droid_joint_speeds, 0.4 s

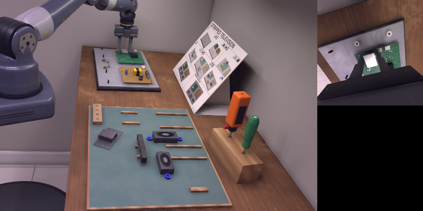R joints -32 77 24 0 79 140, 634 353 49, 0 0 -100, 95 -32 0, 40. Torso joints 522. Base. Camera -112 -1053 635, 51 71 -48, 85 -51 14

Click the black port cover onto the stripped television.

[0.00, -0.01, 0.01, 0.00, 0.00, 0.00, 0.61, 0.001, 0.000, 0.000, 0.000]
